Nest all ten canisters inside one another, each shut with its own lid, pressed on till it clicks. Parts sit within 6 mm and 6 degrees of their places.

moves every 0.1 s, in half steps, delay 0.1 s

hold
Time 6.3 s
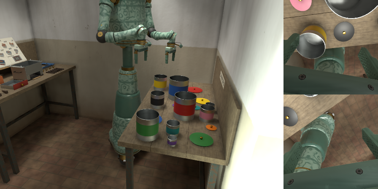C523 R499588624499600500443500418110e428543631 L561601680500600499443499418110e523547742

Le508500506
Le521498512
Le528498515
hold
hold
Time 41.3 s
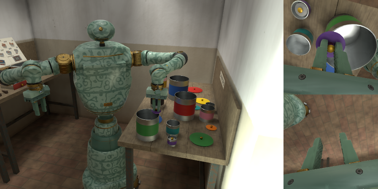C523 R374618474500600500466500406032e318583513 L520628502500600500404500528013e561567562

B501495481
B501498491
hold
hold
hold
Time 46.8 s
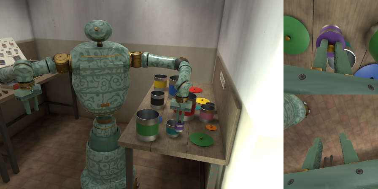C523 R365617476500600500460500409032e311583519 L556642498500600499406500535013e566578569

L567482549
L578488559
L581492562
L581492567
L578494570
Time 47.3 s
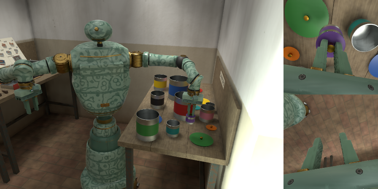C523 R365617476500600500460500409032e311583519 L577638514500600499406500535013e570577587

L575494571
L574494572
L571492575
L567492578
L565492579
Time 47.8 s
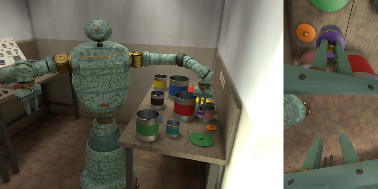C523 R365617476500600500460500409032e311583519 L595636531500600499406500535013e570577599

L563494582
L561496586
L560498590
L557498591
L553498593
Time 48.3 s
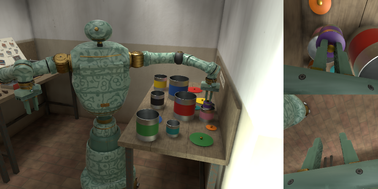C523 R365617476500600500460500409032e311583519 L611635554500600499406500534013e569576612

L551500594
L548500595
Re499500502 L544500596e491506529
L537504590
L531512581
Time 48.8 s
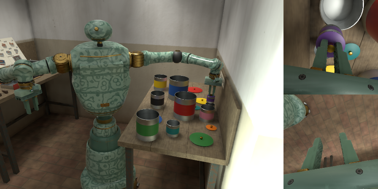C523 R365617476500600500460500409032e311583519 L624635579500600499406500534013e566576621

L524518566
L519522553
L515524543
L512522536
L507512523
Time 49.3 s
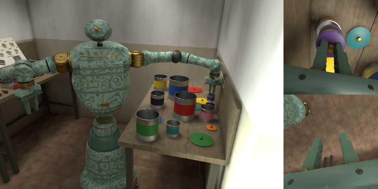C523 R365617476500600500460500409032e311583519 L630641594500600499406500534013e565577624

hold
hold
hold
hold
L501512494502500501500
